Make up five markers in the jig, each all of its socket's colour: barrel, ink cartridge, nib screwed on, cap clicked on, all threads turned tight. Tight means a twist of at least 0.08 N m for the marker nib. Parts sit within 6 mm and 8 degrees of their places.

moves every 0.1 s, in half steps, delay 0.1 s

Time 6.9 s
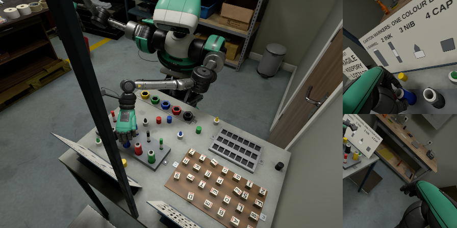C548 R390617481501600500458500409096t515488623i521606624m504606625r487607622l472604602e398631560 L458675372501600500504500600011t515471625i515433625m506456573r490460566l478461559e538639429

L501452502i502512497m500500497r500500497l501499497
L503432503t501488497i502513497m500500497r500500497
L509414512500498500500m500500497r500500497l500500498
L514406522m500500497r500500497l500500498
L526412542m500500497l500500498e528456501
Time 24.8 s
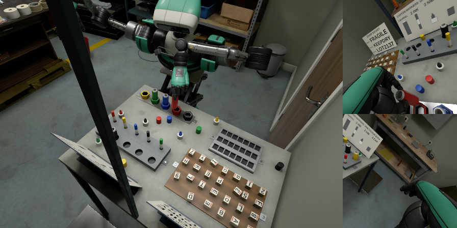C548 R390617481501600500458500409096t515488623i521606624m504606625r487607622l472604602e398631560 L512661425500600499504501600012t515473624i515437625m507455563r490457556l478459551e598617437

L509518512
L502506506
hold
hold
L499504498
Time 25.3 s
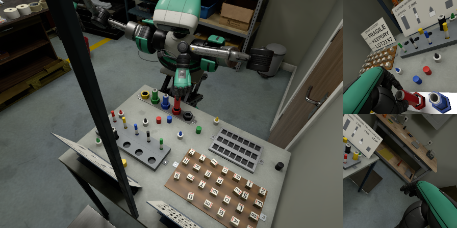C548 R390617481501600500458500409096t515488623i521606624m504606625r487607622l472604602e398631560 L514665427501600500504500600012t515473624i515437625m507455563r490457556l478459551e599618437

L499508496502498499500
L499512496
L499512498
L500516500
L500518500
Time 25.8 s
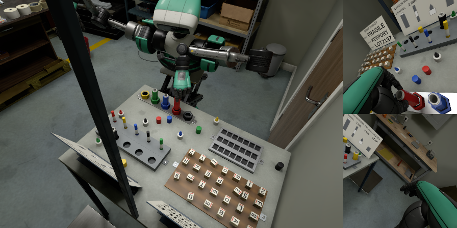C548 R390617481501600500458500409096t515488623i521606624m504606625r487607622l472604602e398631560 L513667427501600501503499600012t515473624i515437625m507455563r490457556l478459551e598619436

L500524500
L500526500
L500522500
L500514500
hold
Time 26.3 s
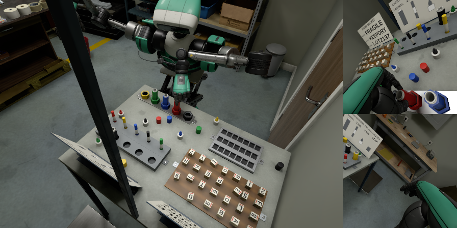C548 R390617481501600500458500409096t515488623i521606624m504606625r487607622l472604602e398631560 L513673426501600501503499600012t515473624i515437625m507455563r490457556l478459551e598621435

L503502501
hold
L500502500
Lt501490498i501510497
L500500500t500497499i500503499
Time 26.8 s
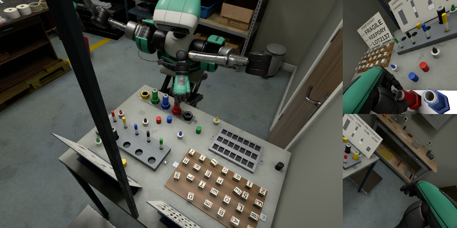C548 R390617481501600500458500409096t515488623i521606624m504606625r487607622l472604602e398631560 L513674427501600500503500600012t515473624i515437625m507455563r490457556l478459551e598621435

L500498500t500501500i500499500
L500494500t500501500i500499500
L500488500t500502500i500499500
L500476500t500502500i500498500
L500464500500502500500t500505500i500493500m500500502r500501501l500501501
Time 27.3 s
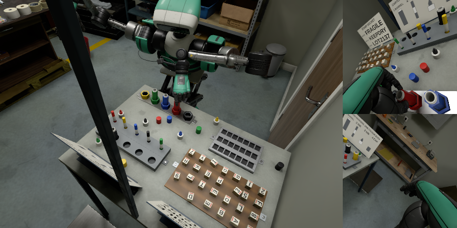C548 R390617481501600500458500409096t515488623i521606624m504606625r487607622l472604602e398631560 L513670426501600501503499600017t515476624i515434626m507455563r490457556l478459551e598620435

L489462493500512500500t500508500i500490500m500499504r500501502l500501504e503486508
L472466482500522500500t500506500m500500506r500502506l500501503
L448470468500530500500t500503500m499500506r500501504l501501506
L428476454500536500500m499501505r501503504l501501504
L416480443501536502500m500501504r500502503l501501504
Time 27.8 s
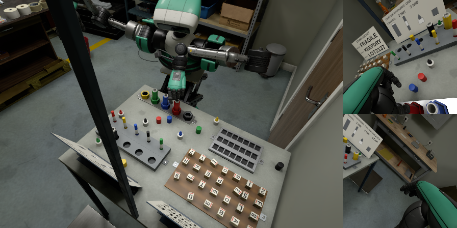C548 R390617481501600500458500409096t515488623i521606624m504606625r487607622l472604602e398631560 L501662419501600501527499596028t515482624i515424626m506455571r490461562l478461558e594618434

L411484441501534502500m500501503r500501503e449496482
L411486441498532501500e441496483
L409488441498532501500m500500501e436502483
L409494441499532503500m500500501r500499501e432508482
L408496440499532503500r500499501e431512485
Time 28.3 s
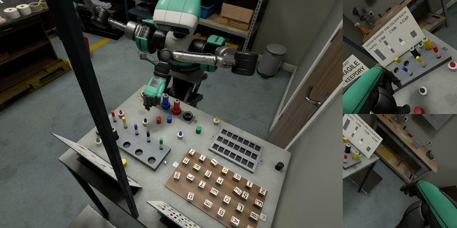C548 R390617481501600500458500409096t515488623i521606624m504606625r487607622l472604602e398631560 L479660404502600501552498585027t515482624i515424626m506456574r490461565l479461559e577618429

L408498440499532503500r500499501e428516488
L409504441499532503500e419524489
L407506442499532503500e415526494
L409510441499534503500
L416518445499534503500
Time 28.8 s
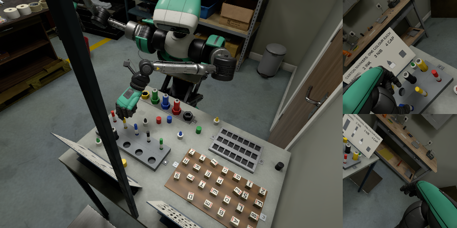C548 R390617481501600500458500409096t515488623i521606624m504606625r487607622l472604602e398631560 L455660389501600501575498566027t515482624i515424626m506456574r490460566l479461560e554624427

L425526452499534503500
L450532467499530503500
L472530482499524503500
L490518491499514503500
hold
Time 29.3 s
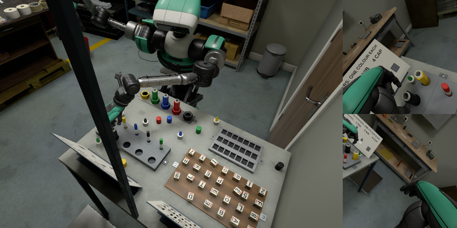C548 R390617481501600500458500409096t515488623i521606624m504606625r487607622l472604602e398631560 L444667381500600501589499546027t515482624i515424626m506456574r490460566l479461560e539633429

L500500500498500501500
hold
Lt500497500i500503500
L501508502t500495500i500506500
L501518502
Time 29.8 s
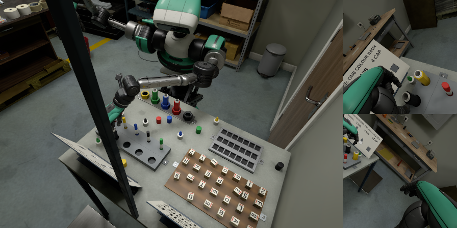C548 R390617481501600500458500409096t515488623i521606624m504606625r487607622l472604602e398631560 L443668381500600500589500546023t515480624i515427626m506456574r490460566l479461560e539633429

L503526501t500496500i500506500
L502528499t500496500i500506500
L500524500t500496500i500506500
L499516503t500496500i500506500
L501508502t500496500i500506500
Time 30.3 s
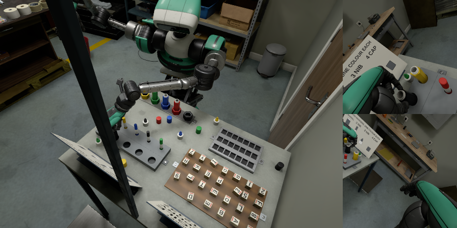C548 R390617481501600500458500409096t515488623i521606624m504606625r487607622l472604602e398631560 L444674381500600500589500546014t515474624i515435626m506456574r490460566l479461560e541636428

Lt500499500i500503499
Lt500495499i501507498m500500499r500500499l500500499
L500498500t501489497i502511496m500500497r500500497l501500497
L500488500t501486496i502513496
L500472500m500500497r500500497l501499497
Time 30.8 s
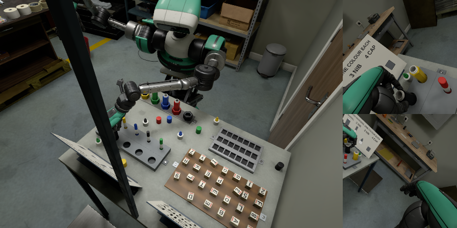C548 R390617481501600500458500409096t515488623i521606624m504606625r487607622l472604602e398631560 L444674381500600500589500547012t515474624i516438625m506456572r490460563l479461557e541636428

L501450502t501486497i502513496m500500497r500500497l501500497e493472509
L503430503m500500497l500500498
L515412507m500500497r500500497l500500498
L531406514
L555414523m500500497r500499497l500499498
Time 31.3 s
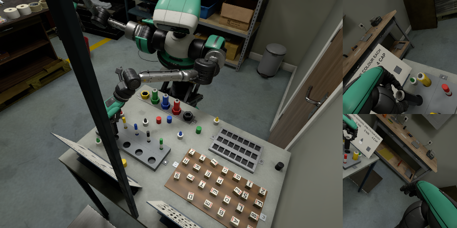C548 R390617481501600500458500409096t515488623i521606624m504606625r487607622l472604602e398631560 L447655383500600500589500546012t515473624i516437625m506456568r490460559l479461554e541627430

Re499500498 L575432530e583464487
L588454537m500500497l500499498e603474486
L596472542m500500497r499499499e611484490
L598488543
L601500544
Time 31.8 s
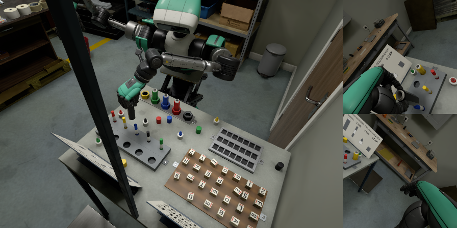C548 R390617481501600500458500409096t515488623i521606624m504606625r487607622l472604602e398631560 L469644392500600499588501547012t515473624i516437625m507456563r490459557l478459551e568622427

L601510544m500499499r500498499l500499499
L601516544
L598522543
L598526541e602524529
L596530542
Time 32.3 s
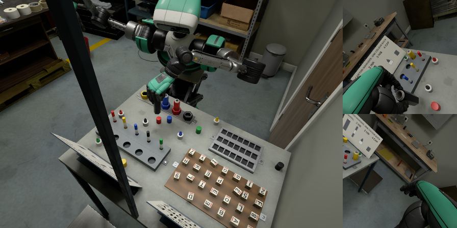C548 R390617481501600500458500409096t515488623i521606624m504606625r487607622l472604602e398631560 L495648403500600499588501547012t515473624i516437625m507455562r490457556l478458550e596627431

L596532542
L594540543
L591542541
L586546539
L578546534
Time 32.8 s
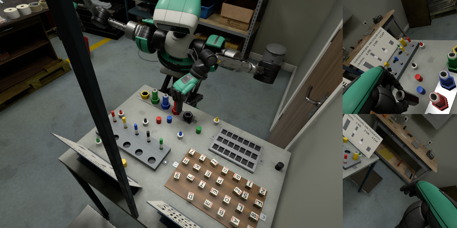C548 R390617481501600500458500409096t515488623i521606624m504606625r487607622l472604602e398631560 L520658414500600499588501547012t515473624i516437625m507455562r490457556l478458550e619638444

L556542525
L533532514
L513518506
hold
L501500502
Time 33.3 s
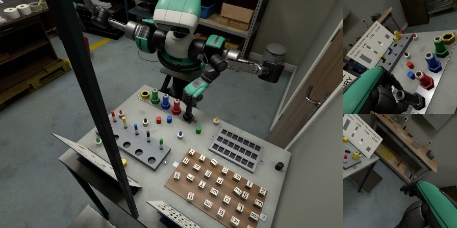C548 R390617481501600500458500409096t515488623i521606624m504606625r487607622l472604602e398631560 L528665418500600500589500546012t515473624i516437625m507455562r490457556l478458550e626643452

hold
hold
L497504499499498498500
L497510497501496497500
L497514499501498497500
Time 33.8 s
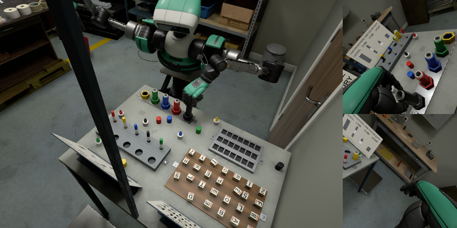C548 R390617481501600500458500409096t515488623i521606624m504606625r487607622l472604602e398631560 L528666418501600500588499548012t515473624i516437625m507455562r490457556l478458550e626643452

L498518501
L500526500
L500532500
L500526500
L501518502
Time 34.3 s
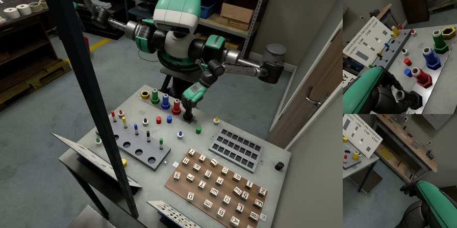C548 R390617481501600500458500409096t515488623i521606624m504606625r487607622l472604602e398631560 L527673418502600500588498548012t515473624i516437625m507455562r490457556l478458550e627644452

L501508502
hold
hold
Rm500499500
Ri498500500m500485500r500492501l500499501
Ri496500500m500453485r500462496l502480507
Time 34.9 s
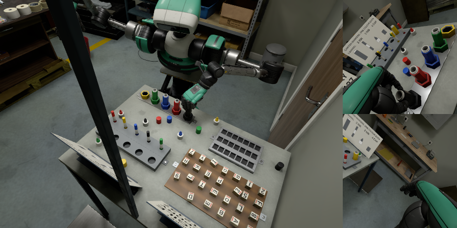C548 R390617481501600500458500409096t515488623i521606624m504602625r487605622l472604602e398631560 L527674418502600500588498548012t515473624i516437625m507455562r490457556l478458550e627644453

Ri495500500m501445465r502438471l505448498
Rm502460454r502448450l507438471
Ri498500500m502484465r503476452l505461452
Rl502488464 Lt502486496
Rl500501484
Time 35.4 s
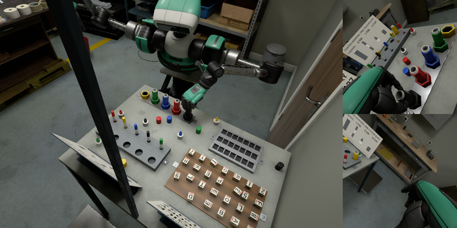C548 R390617481501600500458500409072t515488623i515605624m506544576r490540569l479538565e398631560 L527674418502600500588498548012t515473624i516437625m507455562r490457556l478458550e627644453

Rr500500498
R504498494500504500500t500505501i500495501r500500499l500500497 Lt501493499i501506499
R508494482500508500500t500511501i500489501 L500498500t500500501i500501500
R516496462500512500500t500512501i500488501e498484471 L500496500t500501500i500499500
R527504439500516500500t500513500i500488500 L500494500t500502500i500499500
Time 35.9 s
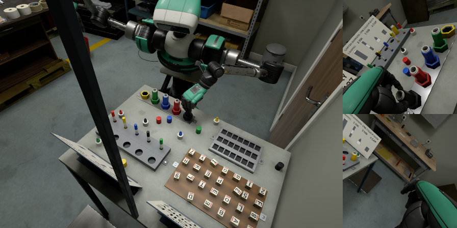C548 R392616477501600500453500412056t515498624i515595625m506544574r490540566l478539560e398629557 L527673418502600500588498548014t515475625i515436626m507455562r490457556l478458550e627644453

R535516421500518500500t500512500i500487500 L499486498t500502499i500498499
R540524411498518501500t500513500i500487500 L499476498t500502500i500498500
R541530409498516501500t500503500i500497500 L502460499500498500500t500507500i500491500m500501504r500502503l500501503
R540532411500514500500t501517499i501484499m500500498r500500499l501501499 L503442497500494500500i500490500m500502507r500503504
R540534411500514500500t500501500i500498500m500499500r499500500l501500500 L509426488501490502500m500501508r500502506l501502506
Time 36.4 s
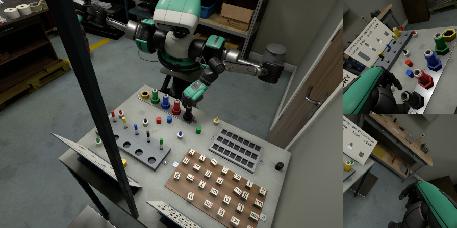C548 R402622455501600500440501420033t515514624i516578625m506544574r490540566l479539559e399622542 L528665417502600500587498549024t515481625i515428626m507456566r490459558l478459553e625642451

R540536411498514501500t499503500i499497500m500500501r499500500e514474438 L516416475501486502500m500500506l501501503e487474492
R540538411498514501500t499499500m500500501r500500501e517476436 L525416463500482500500m500500505
R539538414498514501500e521480433 L529424458500482500500r500500502l500500502
R539540414500514500500 L527446458501484502500r500500502
R539542414500514500500 L522468467499486503500r500500502
